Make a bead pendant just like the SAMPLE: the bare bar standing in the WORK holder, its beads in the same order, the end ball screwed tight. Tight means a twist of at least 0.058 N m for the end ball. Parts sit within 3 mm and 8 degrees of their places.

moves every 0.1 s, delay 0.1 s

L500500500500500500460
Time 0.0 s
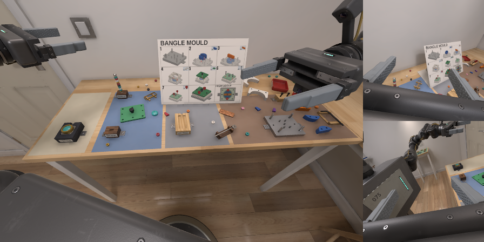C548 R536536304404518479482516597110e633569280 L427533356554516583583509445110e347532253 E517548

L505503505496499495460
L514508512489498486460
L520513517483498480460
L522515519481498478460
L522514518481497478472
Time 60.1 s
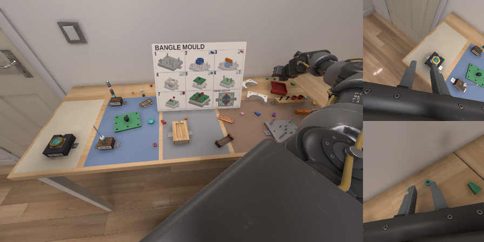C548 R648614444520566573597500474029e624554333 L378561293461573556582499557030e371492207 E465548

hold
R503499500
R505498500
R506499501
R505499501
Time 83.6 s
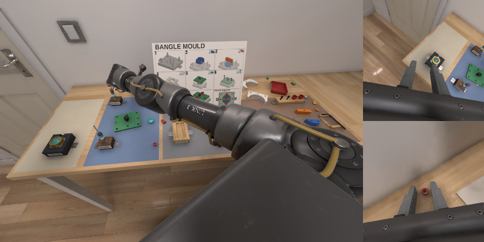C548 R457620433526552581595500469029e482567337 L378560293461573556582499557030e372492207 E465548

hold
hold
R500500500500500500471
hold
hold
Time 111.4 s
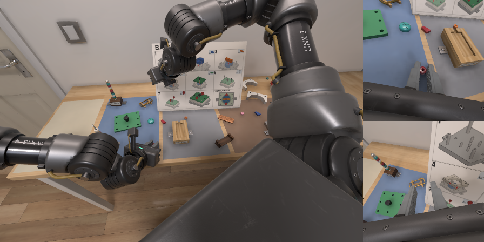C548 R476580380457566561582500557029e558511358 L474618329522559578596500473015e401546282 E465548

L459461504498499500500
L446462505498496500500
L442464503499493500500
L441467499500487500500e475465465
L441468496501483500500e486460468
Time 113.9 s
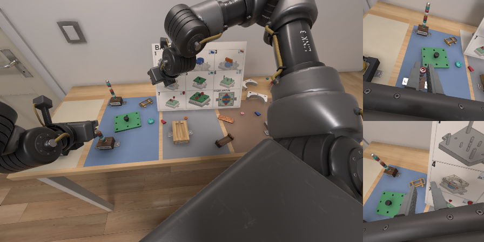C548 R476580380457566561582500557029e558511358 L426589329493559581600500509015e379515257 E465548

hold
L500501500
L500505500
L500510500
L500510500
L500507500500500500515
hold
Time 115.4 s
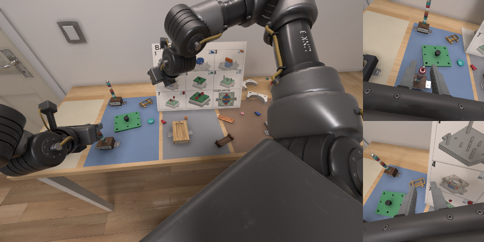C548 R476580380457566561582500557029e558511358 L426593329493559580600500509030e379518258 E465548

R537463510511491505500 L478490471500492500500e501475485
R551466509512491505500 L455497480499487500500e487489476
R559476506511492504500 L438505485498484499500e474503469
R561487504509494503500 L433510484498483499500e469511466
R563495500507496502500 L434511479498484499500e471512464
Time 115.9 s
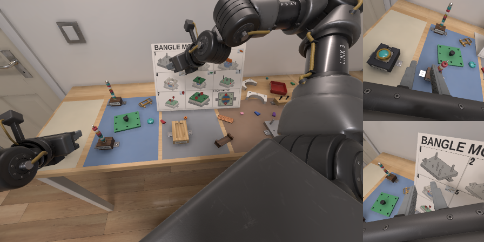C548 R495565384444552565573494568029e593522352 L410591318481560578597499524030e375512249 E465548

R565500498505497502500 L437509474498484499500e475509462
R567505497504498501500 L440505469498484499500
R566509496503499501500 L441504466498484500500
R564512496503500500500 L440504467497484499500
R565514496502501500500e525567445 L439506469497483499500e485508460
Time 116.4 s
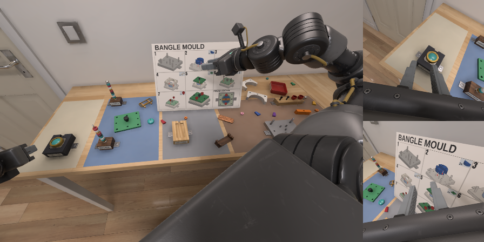C548 R528566383440544566570490571029e627554328 L378595304462563568586499550030e361517228 E465548

R565515495e515563447 L444506474497484499500
R565517495501501500500e511550445 L454505480498487499500e490515474
R566518495501502499500e510535443 L473503489498492499500e492515483
R566517495501502499500e507527447 L489502495
R564517494501502499500e506516449
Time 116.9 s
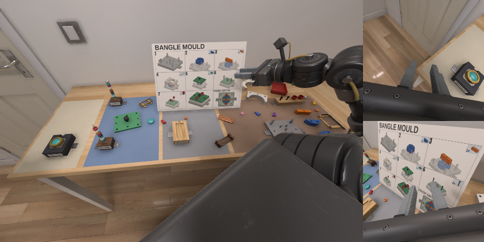C548 R562574380441542569571487569029e637583299 L354598293449567554572500569030e355524212 E465548

R565519494500503500500e505509451
R566519493500503499500e503506457
R565518492500504499500e500506465
R563520491500506499500e499505469
R561522491499509499500e499504471 L500500500
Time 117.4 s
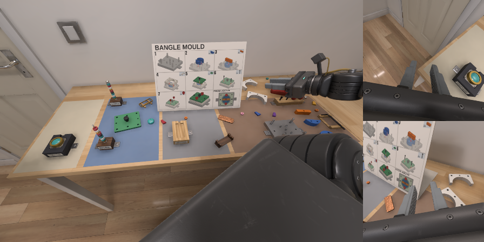C548 R595583376444542572574486566029e638589276 L353598293448567553572500569030e355524212 E465548

R548525498497515499500
R535526510494521499500
R526524532492523500500
R523521552491522500500e502494538
R521517563492519501500e503488552
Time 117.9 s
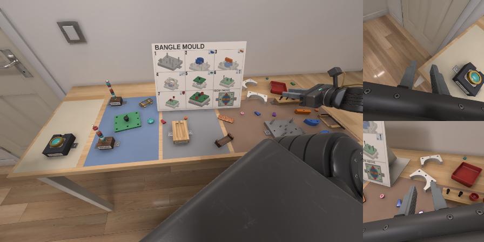C548 R618595379465547581589489544029e637591270 L353598293448567554572500569030e355524212 E465548

R521514565492517501500e501484555
R520513564493516502500e499480556
R519510563494515501500e496476556
R519512564494515501500e493472557
R518513564494514502500e489466560
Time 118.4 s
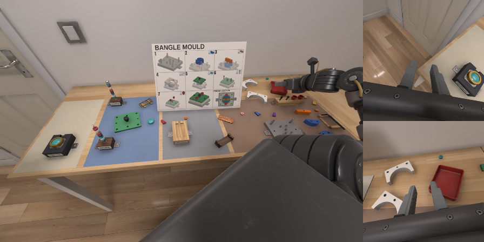C548 R630603410487558581598496518029e638583296 L353598293448567554572500569030e355524212 E465548

R517516564494513502500e483462561
R516516561495512501500e478451562
R513514549497510500500e477449554
R509512535498507499500e475457543
R503507519
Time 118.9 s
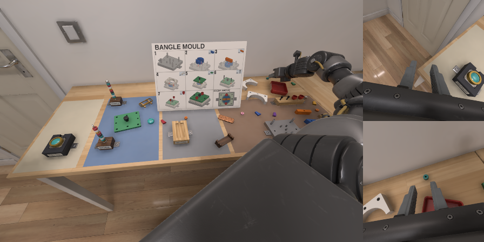C548 R639612440501565576600501498029e629561325 L353598292448567553572500569030e355524212 E465548

R500501509
hold
hold
hold
hold
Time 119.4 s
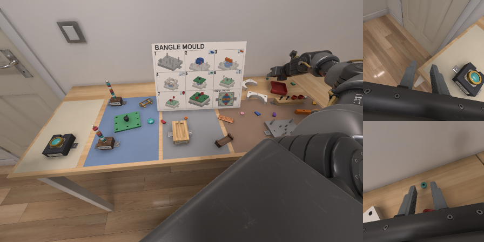C548 R640614445504566575600500495029e624555333 L353598293448567553572500569030e355524212 E465548

hold
R499499500
hold
hold
hold
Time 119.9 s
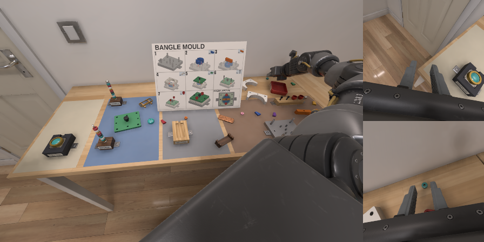C548 R639614445504566575600500495029e625555333 L353598293448567553572500569030e355524212 E465548

R501505506
R501509512
R500512514
R499512512
R499510507
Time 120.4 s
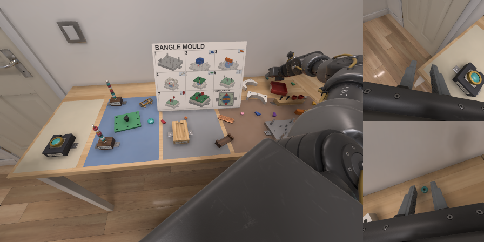C548 R640618449504566575600500495029e620552338 L353598292448567553572500569030e355524212 E465548

R499507504e494506506 Le500499500
R500504501
R501503500
hold
hold
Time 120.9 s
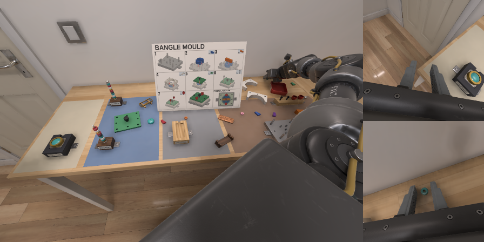C548 R640621451504566575600500495029e616554342 L353598293448567554572500569030e355524212 E465548

hold
R500500499500500500471
hold
hold
hold
hold
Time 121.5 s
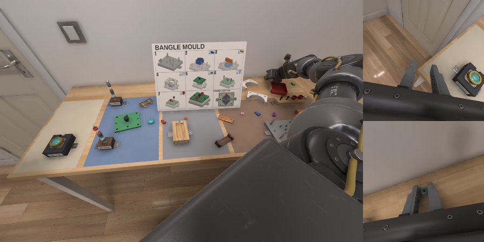C548 R640621451504566575600500495015e616554342 L353598293448567553572500569030e355524212 E465548

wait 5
R501499500
hold
R501500499
hold
hold
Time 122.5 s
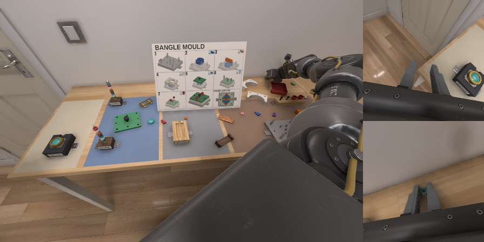C548 R640621451504566575600500495015e616554342 L353598293448567553572500569030e355524212 E465548

hold
R499485500499496500500
R497471496497491501500
R488469477495487502500
R478475455494485502500e536508460 Le501500500
R471479442494484502500e539521449
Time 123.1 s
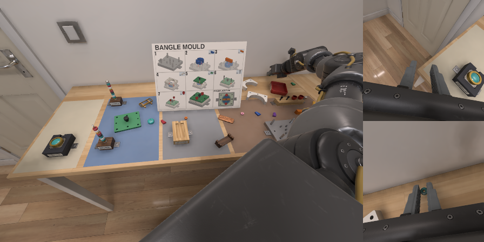C548 R639614450497568574600500503015e620552338 L353598292448567553572500569030e355524212 E465548

R471477434494485500500
R471477433495486500500
R470482438495488501500
R467484441496489501500
R463486444496489501500e514504466
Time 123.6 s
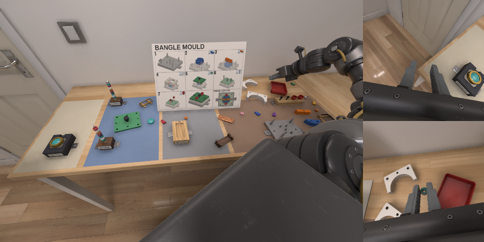C548 R624602418479574564596503528015e636563314 L353598293448567554572500569030e355524212 E465548

R457489448496489501500e513490470
R450490452496489501500e512478474
R443492460496489500500e507477483
R439496466497489500500e503482496
R435498473497489500500e498489509
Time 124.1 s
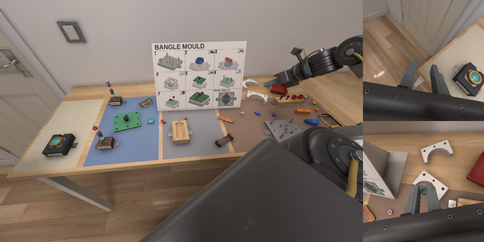C548 R601596393468577555590505544015e642558300 L353598293448567553572500569030e355523212 E465548

R434501478497489500500e494494521
R432502484498490500500e489497531
R431503488498491500500
R431503490499491500500
R432503490499491500500
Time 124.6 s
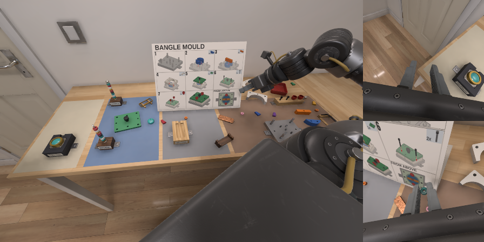C548 R567596383460579547581506559015e638555310 L353598293448567554572500569030e355524212 E465548

R433501489499491500500
R433500489499492500500
R433499489500492500500
R433498488500492500500
R434496486501492500500e450487546
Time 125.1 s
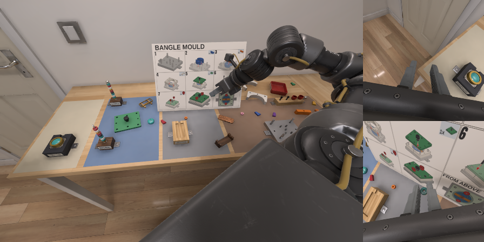C548 R533597378454580539571506570015e622550335 L353598293448567553572500569030e355524212 E465548

R434495485501492500500
R435492485502492500500
R435492484501493500500
R436491482502493501500
R436491480502493502500e435478521
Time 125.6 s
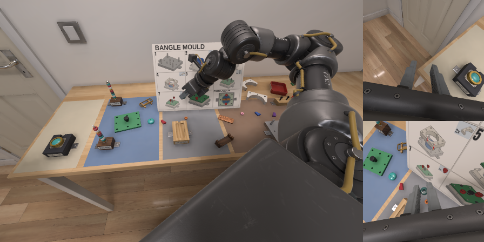C548 R499595371450579534561505579015e593544357 L353598293448567553572500569030e355524212 E465548

R437490477502494502500e435473515
R439489474503494502500e433475510
R440489470503494502500
R441489468503495503500e433478500
R443488465503496504500e434473493
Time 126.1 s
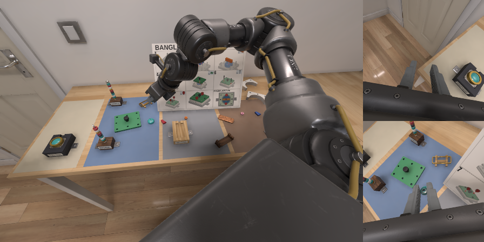C548 R467589359444577531551503586015e559533366 L353598293448567553572500569030e355523212 E465548

R446488462504496505500e436476488
R446489459504496505500e434481484
R449491459504496505500e437484479
R451494459503497505500e440479473
R456499463503497505500e447484472
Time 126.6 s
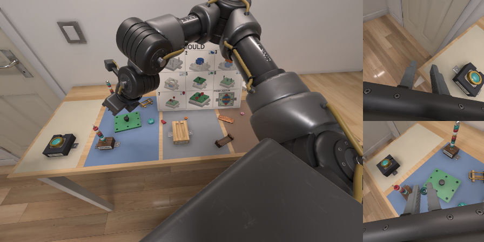C548 R439584340436570532545501589015e525521359 L353598293448567553572500569030e355524212 E465548

R468505474
R482511484501499502500
R494509494
R499504499
hold
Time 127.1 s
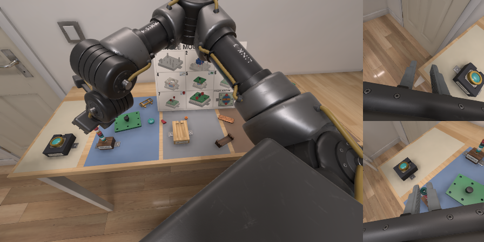C548 R425586328432566532543500590015e507519351 L354598293449567554572500569030e355523212 E465548

hold
hold
R500501500
R500502501
R501504500
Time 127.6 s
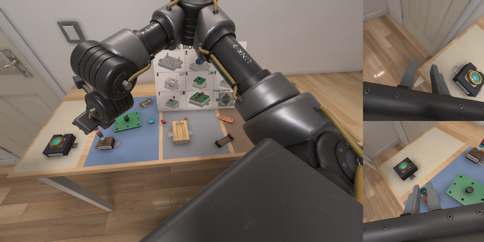C548 R424587328432566532543500590015e507519351 L353598293449567554572500569030e355523212 E465548

R501504500
R500505500
R500505500
R500505500
hold
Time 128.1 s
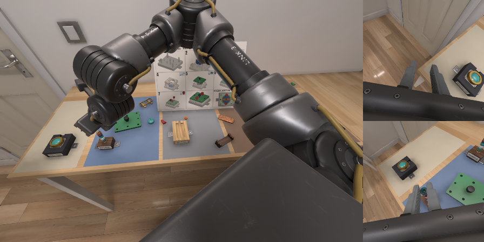C548 R424589328432566532543500590015e507521351 L353598293449567553572500569030e355523212 E465548

hold
hold
R501502500
R501505500500500500515
hold
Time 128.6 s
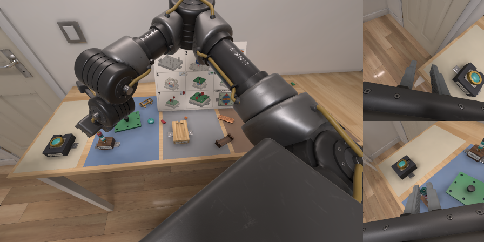C548 R425590328432566532543500590015e506522351 L353598293448567554572500569030e355523212 E465548

hold
hold
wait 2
R516494493499501499500
R533489490498502498500e510466491
R547489505496504497500e531464500
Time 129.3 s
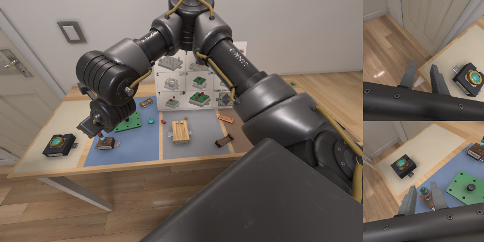C548 R427591327433567532543501590030e507521351 L354598292449567553572500569030e355523212 E465548

R554493526495505495497e555481516
R558498540495505495500e572500528
R558500546496504496500e580511528
R556501545496503497500e584517523
R556500542497503497500e586519515
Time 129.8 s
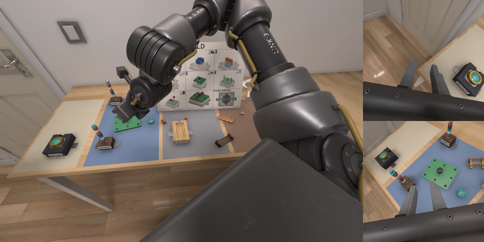C548 R453587339439573532549504587027e534514358 L353598292449567553572500569030e355523212 E465548

R558500539497503497500e585522506
R560501537497504497500e583522498
R562503533497504497500e579523490
R564506528497504497500e576524483
R566507521497505497500
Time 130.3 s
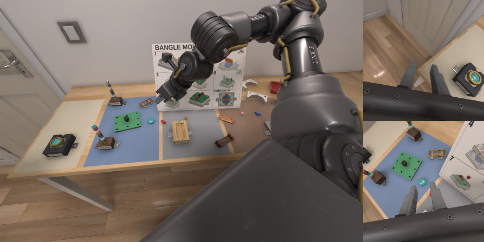C548 R483588359444577531555506584027e577525360 L353598293449567554572500569030e355524212 E465548

R568507515497505498500
R569508510497505498500
R569510506497505498500
R568511502497506498500
R569511498497506498500
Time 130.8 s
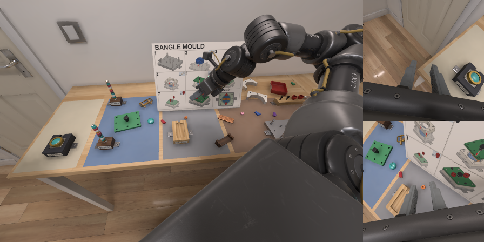C548 R517592366449580531561508578027e613541344 L353598293449567554572500569030e355523212 E465548

R568511495497506498500
R568511492497506498500
R569511490497506498500e533530442
R569509488498506498500e531513436
R568508486498506497500e528498431
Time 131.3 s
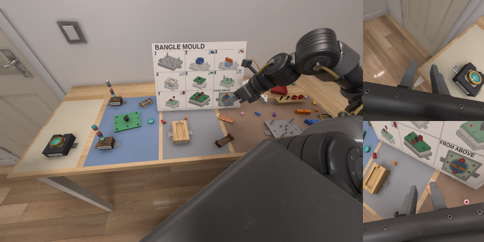C548 R553598363454583532569511571027e635561316 L353598293449567554572500569030e355524212 E465548

R568507483498506497500e523487429
R567505482498506498500e517474426
R567505480498506499500e511463426
R566504478498507498500e504467435
R566503476499507498500e498479443
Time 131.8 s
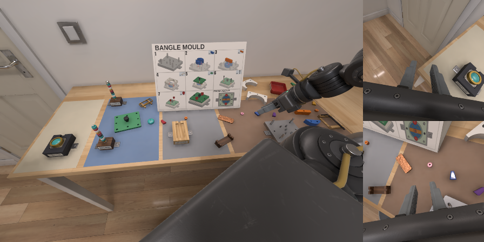C548 R587601354460586533576512563027e645552279 L353598293448567553572500569030e355524212 E465548

R564503475499507499500e496490451
R566503474499507499500e495492455
R566503476499507498500e494492466
R566503480499508498500e494491479
R568504489498510498500e498491491
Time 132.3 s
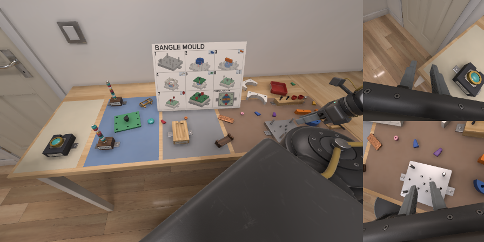C548 R621602341466587536584511553027e643545254 L353598293448567554572500569030e355524212 E465548

R568505502498511497500
R562507521499513496500
R555508539499514496500
R540508554499514496500
R528508565500513496500e503504562
